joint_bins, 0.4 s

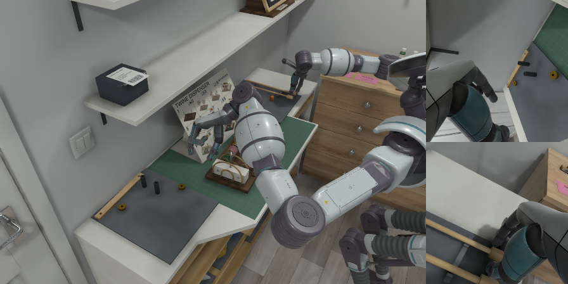R joints 114 46 -78 97 56 -104 124, 830 -274 34, 9 21 -97, 25 -95 -18, 31, tips 21 32 153, 30 83 154, 6 83 154. L joints 126 86 -71 118 44 -105 25, 594 647 261, -25 61 -75, -93 -38 0, 33, tips 21 -21 153, 21 -94 154, 9 -55 92. Torso joints 291. Base. Camera -92 1229 1034, 57 -53 -63, -69 -73 -1

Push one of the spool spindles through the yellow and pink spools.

128 128 128 128 128 128 128 34 128 136 128 128 122 128 128 121 128 128 128 128 128 128 128 128 70 128 128 128 128 128 128 128 128 128 128 128 128 128
